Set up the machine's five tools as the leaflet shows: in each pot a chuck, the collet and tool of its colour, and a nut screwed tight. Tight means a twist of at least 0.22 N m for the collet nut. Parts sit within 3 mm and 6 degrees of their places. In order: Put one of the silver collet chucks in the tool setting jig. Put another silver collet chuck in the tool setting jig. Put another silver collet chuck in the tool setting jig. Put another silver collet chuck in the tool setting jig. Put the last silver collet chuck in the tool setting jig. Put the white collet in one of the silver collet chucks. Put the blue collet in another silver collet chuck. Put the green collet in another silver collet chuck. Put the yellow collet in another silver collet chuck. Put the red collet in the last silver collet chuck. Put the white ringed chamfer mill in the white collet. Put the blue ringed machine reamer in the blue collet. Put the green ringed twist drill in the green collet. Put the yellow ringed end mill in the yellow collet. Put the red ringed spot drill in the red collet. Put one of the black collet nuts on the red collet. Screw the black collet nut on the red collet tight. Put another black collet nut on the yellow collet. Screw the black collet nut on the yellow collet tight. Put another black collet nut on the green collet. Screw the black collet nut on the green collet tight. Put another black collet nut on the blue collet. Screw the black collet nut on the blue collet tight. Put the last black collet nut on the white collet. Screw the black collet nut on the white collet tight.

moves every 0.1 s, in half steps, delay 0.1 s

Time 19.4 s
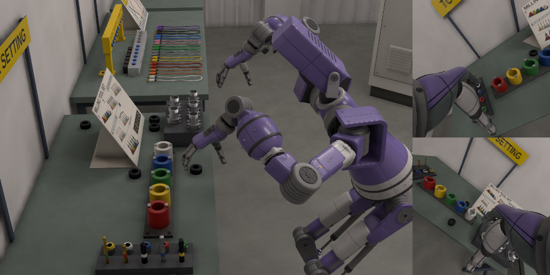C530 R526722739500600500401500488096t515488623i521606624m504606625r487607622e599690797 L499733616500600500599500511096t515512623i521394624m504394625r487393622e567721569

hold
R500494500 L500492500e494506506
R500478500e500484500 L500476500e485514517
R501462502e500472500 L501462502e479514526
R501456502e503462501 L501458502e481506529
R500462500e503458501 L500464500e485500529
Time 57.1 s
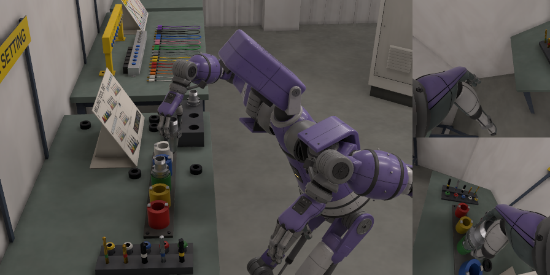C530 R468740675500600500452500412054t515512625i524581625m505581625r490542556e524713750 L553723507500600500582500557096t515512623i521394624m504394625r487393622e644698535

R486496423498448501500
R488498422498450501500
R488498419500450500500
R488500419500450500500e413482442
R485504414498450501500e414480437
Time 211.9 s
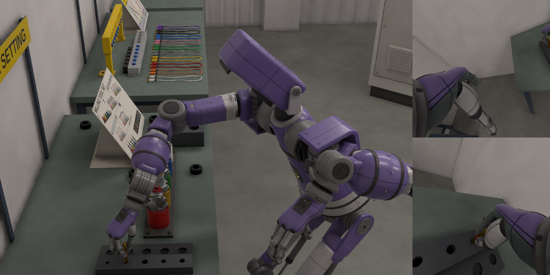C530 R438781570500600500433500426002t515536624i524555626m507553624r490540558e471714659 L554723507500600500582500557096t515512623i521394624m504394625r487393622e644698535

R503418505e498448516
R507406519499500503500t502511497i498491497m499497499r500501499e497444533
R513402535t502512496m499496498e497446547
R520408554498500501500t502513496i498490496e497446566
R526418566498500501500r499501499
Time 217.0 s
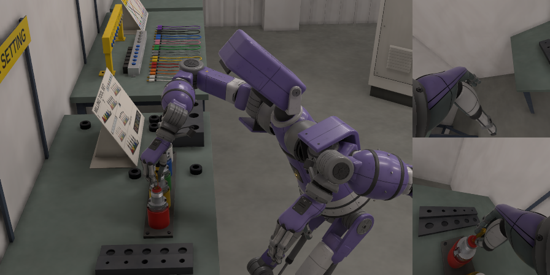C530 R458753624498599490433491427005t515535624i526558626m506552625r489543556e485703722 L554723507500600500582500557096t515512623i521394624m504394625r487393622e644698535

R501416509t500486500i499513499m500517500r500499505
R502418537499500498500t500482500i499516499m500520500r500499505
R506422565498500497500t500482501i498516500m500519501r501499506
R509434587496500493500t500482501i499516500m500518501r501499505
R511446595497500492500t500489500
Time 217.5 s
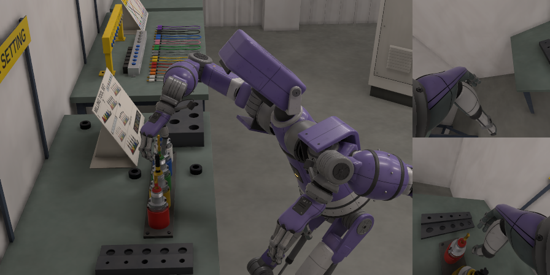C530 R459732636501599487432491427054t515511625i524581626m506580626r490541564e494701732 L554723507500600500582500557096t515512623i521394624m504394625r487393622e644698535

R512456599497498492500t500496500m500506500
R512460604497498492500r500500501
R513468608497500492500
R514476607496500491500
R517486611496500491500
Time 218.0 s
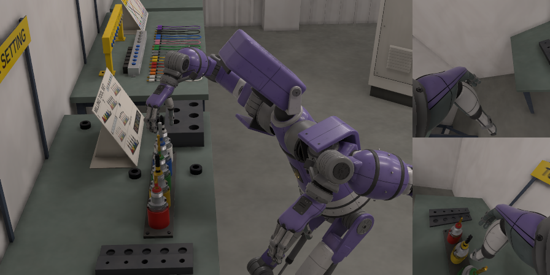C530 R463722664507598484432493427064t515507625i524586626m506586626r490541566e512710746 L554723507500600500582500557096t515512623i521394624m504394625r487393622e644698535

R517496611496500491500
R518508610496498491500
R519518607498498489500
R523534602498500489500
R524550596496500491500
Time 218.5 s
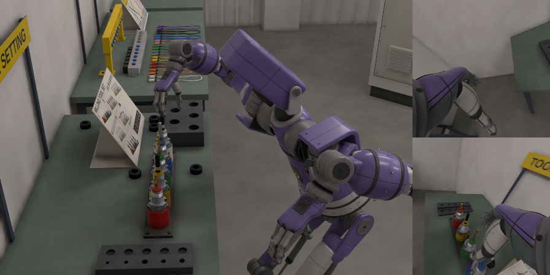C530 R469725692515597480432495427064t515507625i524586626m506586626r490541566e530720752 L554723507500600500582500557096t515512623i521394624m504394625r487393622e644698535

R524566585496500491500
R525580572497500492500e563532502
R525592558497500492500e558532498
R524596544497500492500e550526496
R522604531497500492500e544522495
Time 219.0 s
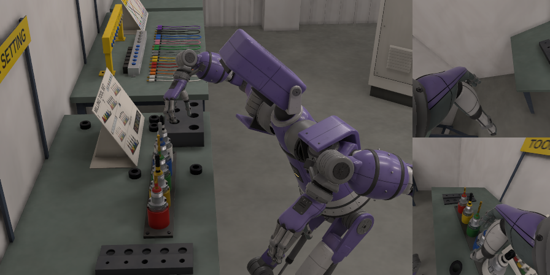C530 R475747710523594476432497427064t515507625i524586626m506586626r490541566e547728752 L554723507500600500582500557096t515512623i521394624m504394625r487393622e644698535

R522606519497498492500e536524493
R521608510497500492500e531524492
R519608504497500495500e523522492
R516600499498500497500e519520493
R516592495498500497500e512520492
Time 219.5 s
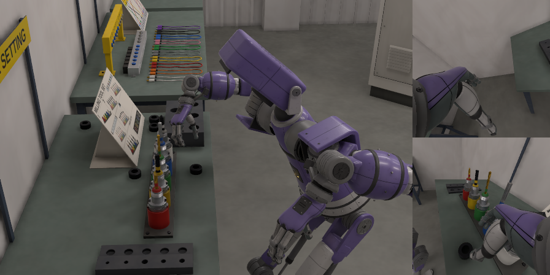C530 R481775713529592473433499426064t515507625i524586626m506586626r490541566e555734750 L554723507500600500582500557096t515512623i521394624m504394625r487393622e644698535

R512572492
R509546492499500498500
R505522497
hold
hold
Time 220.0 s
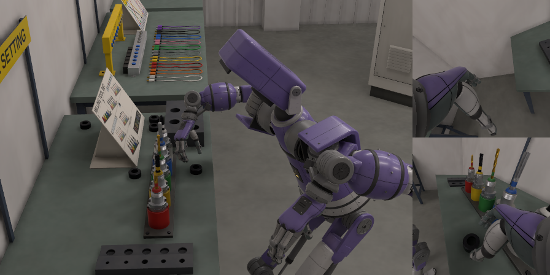C530 R483786711530591472433500426064t515507625i524586626m506586626r490541566e556736749 L554723507500600500582500557096t515512623i521394624m504394625r487393622e644698535

hold
hold
R501514494t500503500i500496500m500496500
R504530488503500501500
R510540486
R515542486500500500500e504492502
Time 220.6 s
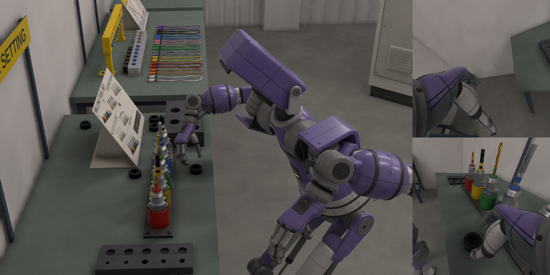C530 R484792710530592473433501426058t515510625i524583626m506583626r490541566e556737749 L554723507500600500582500557096t515512623i521394624m504394625r487393622e644698535

R514540489t500508499i499496500m500495499r500500499e502490503
R509530492t500503500i500495500m500495500r500499500
R504516495t500504500i500495500m500495500
Rt500504500i500495500m500495500r500500501
Rt500504500i500495500m500498500
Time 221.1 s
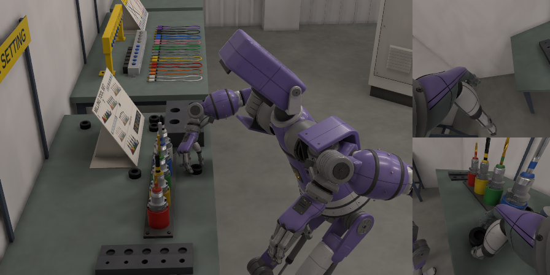C530 R486798708530591473433500426046t515515625i524577626m506576625r490540566e556736750 L554723507500600500582500557096t515512623i521394624m504394625r487393622e644698535

Rt500499500i500495500m500501500
Rt500506499i500497499m500497499r500500499
Rt501515497i499494498m500493498r500500497
Rt502522495i499491498m500490497
Rm500491498r500500497
Rt502520496i499489498m500489497r500500497
Rr500500497
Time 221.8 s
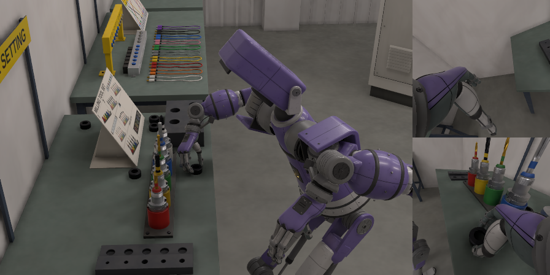C530 R486798708530591473433500426042t515518624i524576625m506576625r490540563e556736749 L554723507500600500582500557096t515512623i521394624m504394625r487393622e644698535

Rr500500497
hold
R500494500r500501497
R500474500
R501450497500498500500
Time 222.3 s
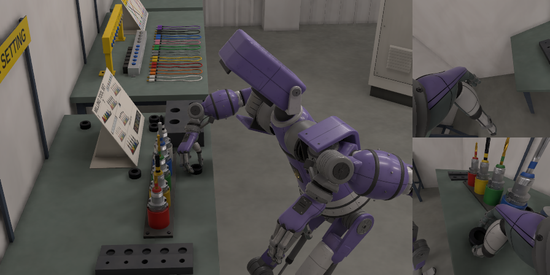C530 R486797708530591473433500426042t515518624i524575625m506575625r490541558e557735750 L554723507500600500582500557096t515512623i521394624m504394625r487393622e644698535

R498424494500496500500r500501498e505484504
R495402489500496500500
R490394478500496500500
R488396467499494498500e475476509
R485398455499492498500e462484508
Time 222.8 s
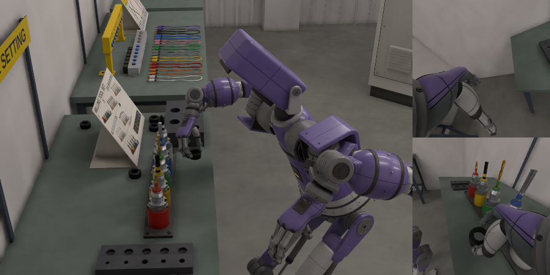C530 R485774704530592474435500424042t515518624i524575625m506575625r490542556e555729752 L554723507500600500582500557096t515512623i521394624m504394625r487393622e644698535

R481404445500492500500e449484506
R477412434500492500500
R474418426499492498500
R470428420499492498500
R468434414498492501500
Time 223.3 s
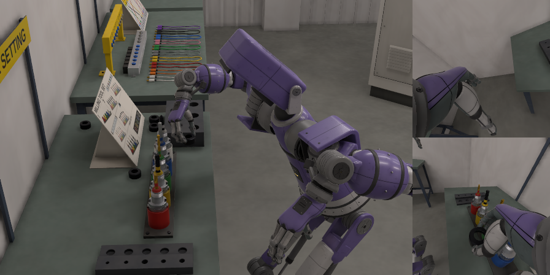C530 R479750688533592477441501419042t515518624i524575625m506575625r490542556e537722753 L554723507500600500582500557096t515512623i521394624m504394625r487393622e644698535

R468442406498492501500
R468450402498492501500
R465460401500494500500
R463466398500494500500
R463474395498492501500
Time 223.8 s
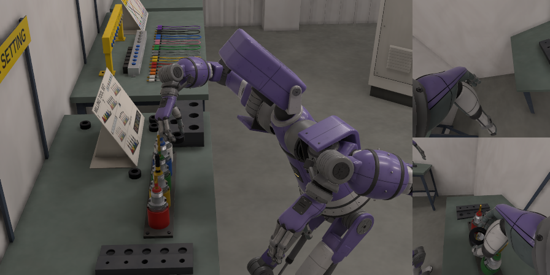C530 R471736662534592480447501415042t515518624i524575625m506575625r490542556e511711745 L554723507500600500582500557096t515512623i521394624m504394625r487393622e644698535

R463482395498492501500
R463490395498494501500
R463500395498496501500e426460429
R464514404498496501500e437468431
R469526418
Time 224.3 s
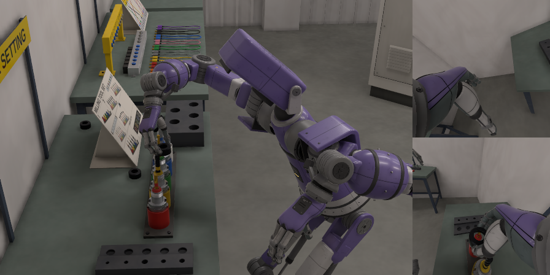C530 R461734633536591482453501412042t515518624i524575625m506575625r490542556e489700727 L554723507500600500582500557096t515512623i521394624m504394625r487393622e644698535

R480536446498498501500
R489536476
R495524496
hold
hold
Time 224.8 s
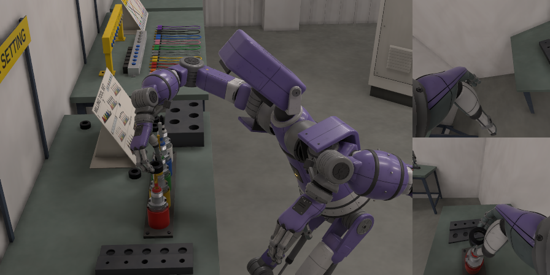C530 R458741623536591481454500411042t515518624i524575625m506575625r490542556e484701721 L554723507500600500582500557096t515512623i521394624m504394625r487393622e644698535

hold
hold
R497500502501500502500
R495506503502500503500
R497520502
R500536500
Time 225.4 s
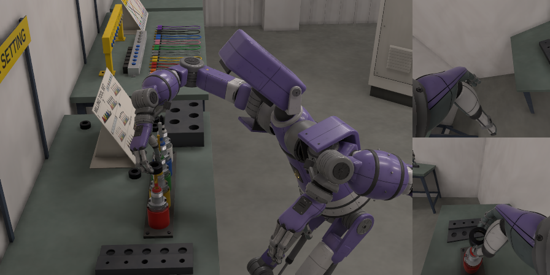C530 R457743624535592482454500411042t515518624i524575625m506575625r490542556e484702721 L554723507500600500582500557096t515512623i521394624m504394625r487393622e644698535

R500546500
R501554502
R501554502
R500550500
R500538500e496502498
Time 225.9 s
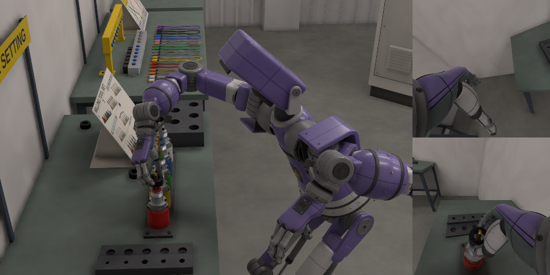C530 R457756624535592482454500411042t515518624i524575625m506575625r490542556e483707721 L554723507500600500582500557096t515512623i521394624m504394625r487393622e644698535

R500528500e498500497
R500518500
R500516500
R500514500
R500514500
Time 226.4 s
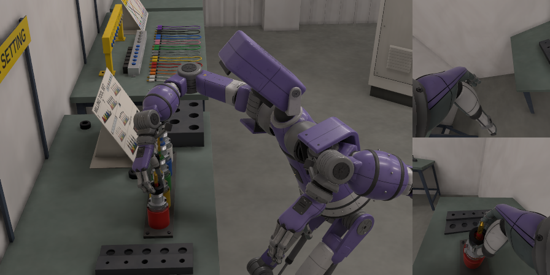C530 R457762624534592482454500411042t515518624i524575625m506575625r490542556e483708721 L554723507500600500582500557096t515512623i521394624m504394625r487393622e643699535

R500512500
hold
R499502503
hold
R499502503502504499500
R499502503502518499500
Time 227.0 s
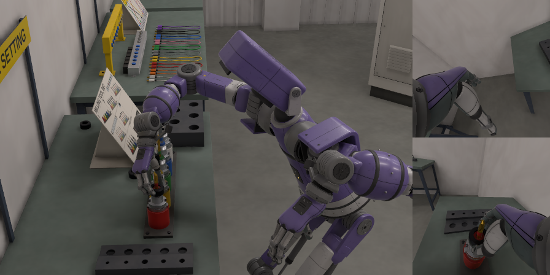C530 R457763624534592482453500412042t516518624i525575625m507575625r490542556e483708720 L554723507500600500582500557096t515512623i521394624m504394625r487393622e643699535

R500504504502536499500
R502504506502552499500
R503504505500562500500
R504504507500566500500e513514516 Le502500499
R505504504502572499500e503528505
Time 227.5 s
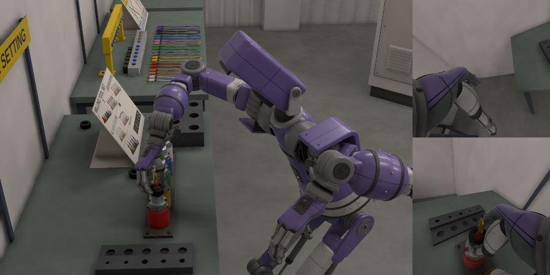C530 R458763624523592469419500441042t516518624i525575625m507575625r490542556e487707726 L554723507500600500582500557096t515512623i521394624m504394625r487393622e644699535

R505504504502578499500
R504504502501582502500
R503504501501586502500t501515498i498492499m500492498r500501500
R503502501500572500500t500505500i499497500m500498500e458500439
R500502500500550500500t500501500i500501500m500501500r500499500
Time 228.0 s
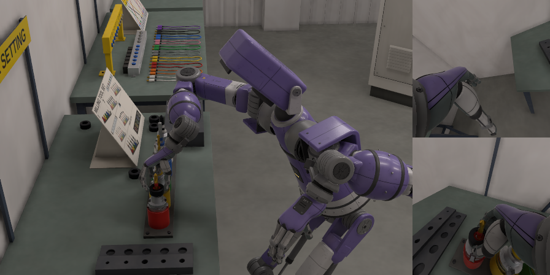C530 R458763624497592461400501508043t515516624i524575625m507574625r490543556e480711716 L554723507500600500582500557096t515512623i521394624m504394625r487393622e644699535

R497502499501508497500t501500500i500502500m500502500r500499500
R497502499503468493500t501500500i500503500m500503500
R494502499506438487500t501499500i500503500m500503500
R492500498507420486500t500497499i501504500m500504500e527480542
R491498497507412486500
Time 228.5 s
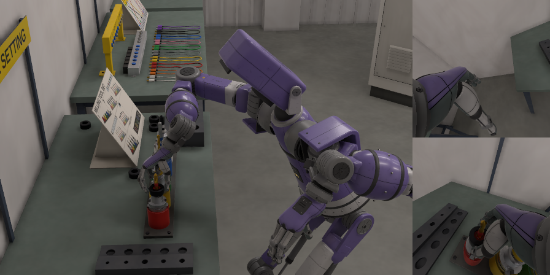C530 R458764624516593468403509477050t516514624i525579625m507579625r490542556e483709721 L554723507500600500582500557096t515512623i521394624m504394625r487393622e644699535

R492496495507414488500t499498500i500502500r500499504
R494496494508416490500i499501500r500499505
R496496493506414494500m500501500r500499508e477494465
R497498492502410496500t500501500
R497500492500406500500t500501500r500500504
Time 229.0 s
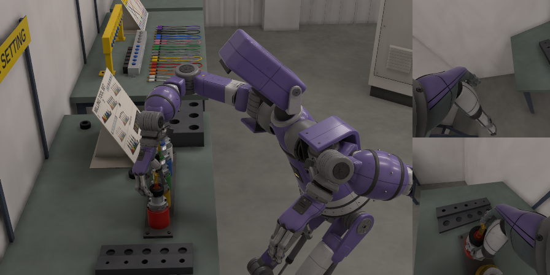C530 R457764624538592497449518416054t515512624i524581625m507581625r490540564e479707715 L554723507500600500582500557096t515512623i521394624m504394625r487393622e644699535

R502500492498402501500r500500502
R503498493500398500500e464510418
R503500493500398500500
R505500492500398500500
R507502496500396500500t500502500i500498500m500498500r500500501e477502401
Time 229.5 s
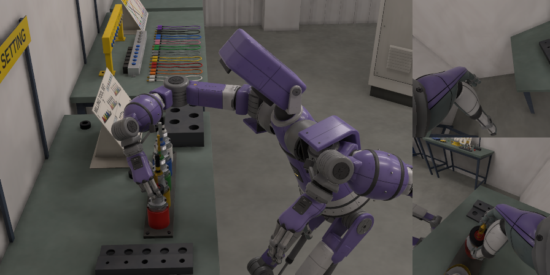C530 R457763623525593528537517409053t515512624i524581625m507581625r490540565e471711693 L554723507500600500582500557096t515512623i521394624m504394625r487393622e644699535

R506500498500398500500t500505500i500495500m500496500
R506498498501400502500
R506500498501418502500t499505500i500495500m500501500
R503500501501440502500t500502500i499499500m500499500
R500500500500468500500t500510499i499496500m500495500r500500498e500494478
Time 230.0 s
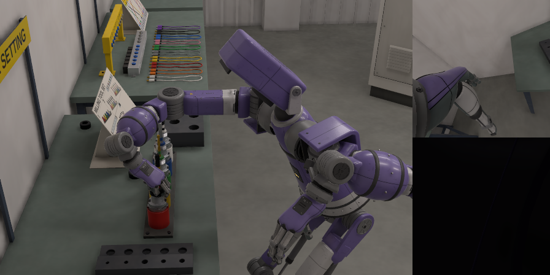C530 R458763623497593537591517463046t515517624i524577625m507580625r490540566e469711675 L554723507500600500582500557096t515512623i521394624m504394625r487393622e644699535

Rt501517497i499492499m499491499r500500497
Rt501519496i499490498m499491498
Rt501520496i499488498m500489498r500500497
R500500500501502502500t500519496r500500497
R498502501501518502500
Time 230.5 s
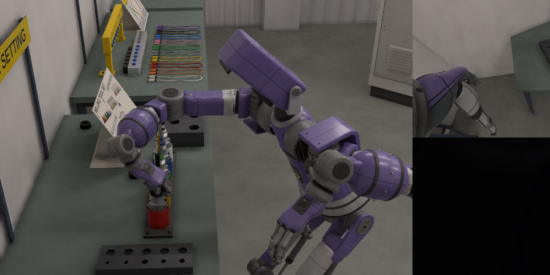C530 R458763623496593537593517467043t516519624i524576625m506578625r490541562e469711674 L554723507500600500582500557096t515512623i521394624m504394625r487393622e644699535

R496502500500538500500r500500497
R494502502500564500500
R492502503501586502500t502519496r500501497e503498564
R492502503501596502500e509494580
R492502505500600500500e514496588
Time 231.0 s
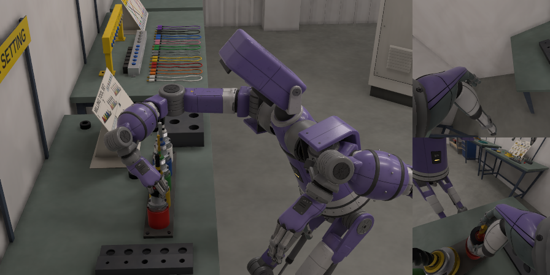C530 R458763623518592533557518420043t515519624i524576625m507578625r490541558e470711687 L554723507500600500582500557096t515512623i521394624m504394625r487393622e644699535

R492502505500598500500m499489497r499501498e522496593
R493502507500598500500e527490590
R494502509501600502500
R494502509501602502500
R497502509500598500500
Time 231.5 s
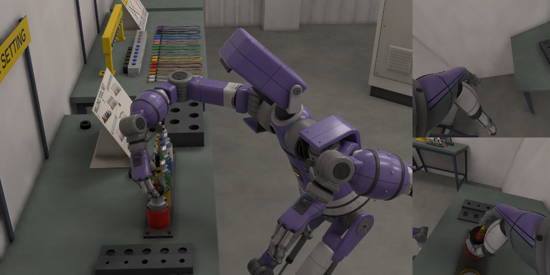C530 R458764623537593507471518406043t516518624i524576625m507577625r489542556e477709710 L554723507500600500582500557096t515512623i521394624m504394625r487393622e644698535

R498502508500596500500
R498502508500592500500e524480541
R501502509501592502500 Le498500501
R503502508501592502500e507506510 Le501498502
R503502508500596500500i499490499m499491498r500501500
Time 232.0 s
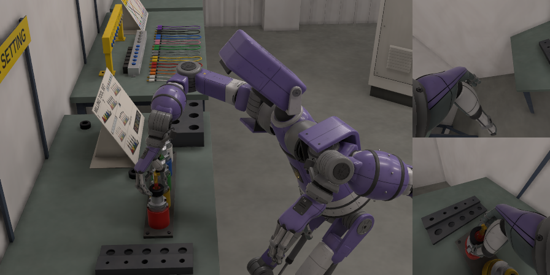C530 R458764623529593476410517460043t516518624i524575625m507577625r489542556e482706719 L554723507500600500582500557096t515512623i521394624m504394625r487393622e644698535

R502500506500586500500t501510499i499496500m500496500
R500500504502566499500t501500500i500501500m501500500r500499500
R499500503502526499500t500499500m500501500r500499500
R498500501500480500500t500499500i500502500m500502500
R496500498500442500500t500499500i500502500m500503500
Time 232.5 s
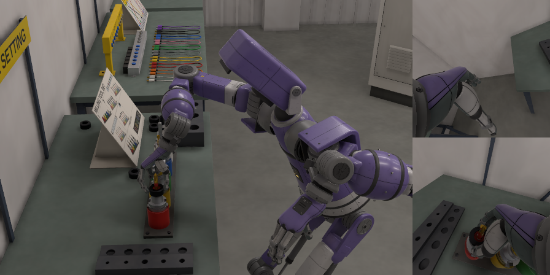C530 R458764624518592466402518497047t516515625i524577625m507578625r489542556e481707717 L554723507500600500582500557096t515512623i521394624m504394625r487393622e644698535

R496500498502420499500t500498500i500504500m500504500e514496522
R495500496500408500500m500502500
R496498493498408501500t500498500r500500501
R496500493497408499500r500499505
R497500492499406498500t499499500r501498506
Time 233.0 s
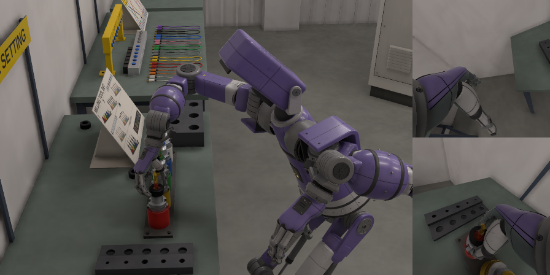C530 R457764624536593490433518428053t516513625i524581625m507581625r489542557e481708717 L554723507500600500582500557096t515512623i521394624m504394625r487393622e644698535

R497498492500404500500r501498506
R500498493498400501500i499501500r500499505
R503500493497392499500r500500504
R505500492499388498500m499500500
R505500492500388500500
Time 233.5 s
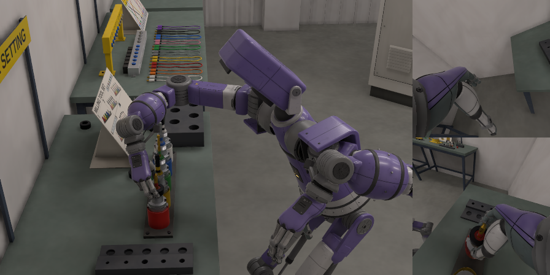C530 R457764623531592523519517403054t515512625i523582625m507581625r490540566e472713699 L554723507500600500582500557096t515512623i521394624m504394625r487393622e644698535

R506500494500386500500t500505500i500495500m500495500e478502395
R507500496501390502500e487494402
R506500498501398502500i500495500m500495500e492494414
R504500500501420502500t500500499i501500500m500499500
R503500501501448502500t500507499i500497500m500497499r500500499
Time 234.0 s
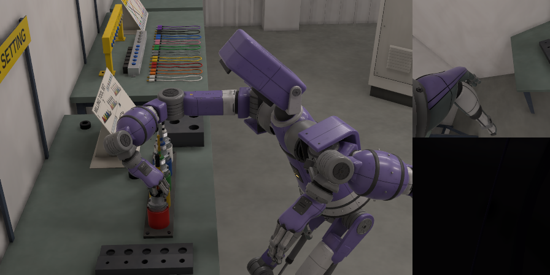C530 R458764623500593538589517458047t515515625i524577625m506578625r490540566e469713675 L554723507500600500582500557096t515512623i521394624m504394625r487393622e644699535

R501500502501476502500t500515497i499494499m500493498r500500497
Rt501520497i499490499m500490498
Rr500500497
Rt501520497i499489499m500489498r500500497
R498500501500510500500t501520496i499490498
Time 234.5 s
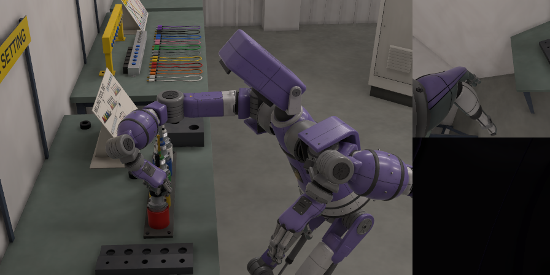C530 R458764623495593538593518468044t515517624i524576626m506578625r490540562e469713673 L554723507500600500582500557096t515512623i521394624m504394625r487393622e644699535

R498502501500528500500r500500497
R496502500500552500500r500501497
R494502502500576500500e502498556
R492502503500592500500
R493502504501596502500t503520496r500501498
